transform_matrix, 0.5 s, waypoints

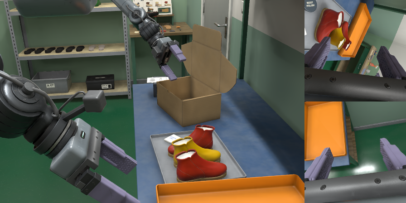R 167 -547 328, 72 1 -70, 2 -100 0, 94. L 350 196 278, 42 -73 -53, 26 -46 85, 94. Base. Camera 187 -982 653, 5 92 -39, 100 -7 -4
right matrix: 0.695 0.018 0.718 0.167 0.013 -1.000 0.012 -0.547 0.718 0.001 -0.696 0.328; gripper: 0.094
left matrix: 0.866 0.264 0.424 0.350 0.499 -0.461 -0.734 0.196 0.001 0.847 -0.531 0.278; gripper: 0.094
base: 0.000 0.000 0.000

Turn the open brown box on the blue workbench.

right matrix: 0.695 0.015 0.718 0.167 0.011 -1.000 0.011 -0.547 0.719 0.000 -0.695 0.328
left matrix: 0.866 0.265 0.425 0.351 0.500 -0.460 -0.733 0.196 0.001 0.847 -0.531 0.278
base: -0.001 0.022 0.008
